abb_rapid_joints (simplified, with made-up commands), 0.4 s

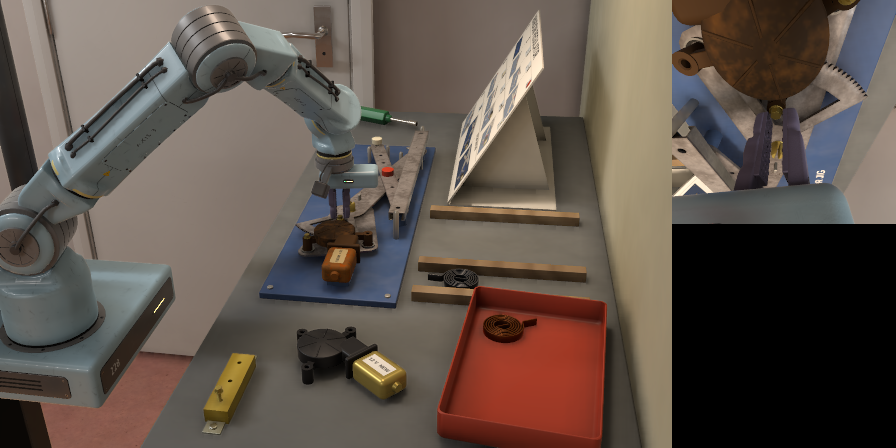R joints -10 46 44 99 -56 61 -43, 472 329 55, 0 0 -100, -99 -15 0, 12. Torso joints 572. Base. Camera 768 -1007 727, -19 87 -46, 98 20 -4
MoveAbsJ [-9.9,45.7,44.2,99.4,-56.0,60.5,-43.3], v10, fine, tool0;
g_MoveTo 11.6;
Set_torso [571.9];
Set_base [0.0,0.0,0.0];

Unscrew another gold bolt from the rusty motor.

MoveAbsJ [-15.9,43.0,34.3,98.0,-46.1,57.0,-0.6], v100, fine, tool0;
Set_base [0.0,-0.1,0.0];
